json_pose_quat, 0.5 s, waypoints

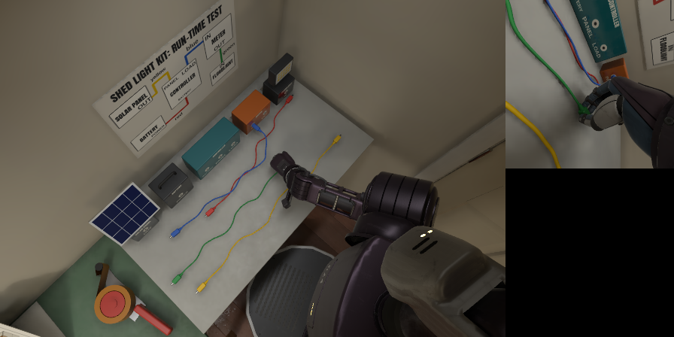R 296 -345 16, -6 -41 -91, 95 -29 7, 9, tips 13 28 104, 20 50 105, 5 49 105, -8 33 50, -17 34 45. Base. Camera 227 45 1075, 14 -30 -94, -91 -41 0
{"arm": {"position": [0.296, -0.345, 0.016], "rotation": [0.150, 0.790, 0.576, -0.149], "gripper": 0.009, "thumb": [0.013, 0.028, 0.104], "index": [0.020, 0.050, 0.105], "middle": [0.005, 0.049, 0.105], "ring": [-0.008, 0.033, 0.050], "little": [-0.017, 0.034, 0.045]}, "base": [0.000, 0.000, 0.000]}

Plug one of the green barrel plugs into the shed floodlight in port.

{"arm": {"position": [0.298, -0.354, 0.062], "rotation": [0.117, 0.721, 0.651, -0.204], "gripper": 0.000, "thumb": [0.015, 0.049, 0.096], "index": [0.018, 0.040, 0.102], "middle": [0.004, 0.038, 0.100], "ring": [-0.009, 0.034, 0.048], "little": [-0.017, 0.034, 0.044]}}
